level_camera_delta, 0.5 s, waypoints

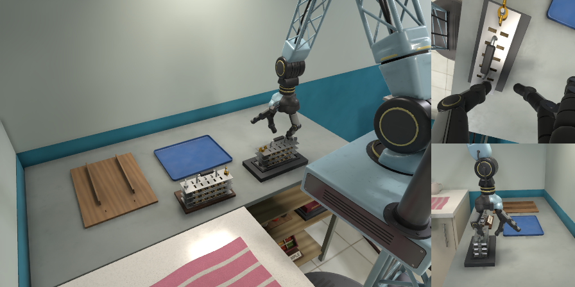R 281 643 1054, 2 100 -1, -71 1 70, 45, tips 0 -37 176, 30 125 157, 0 32 178, -30 122 159. Base. Camera 1590, 1 56 83, 100 -1 0

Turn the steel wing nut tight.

R538500515500500500497t500504499i500500500m500500500r500503497 B500500500
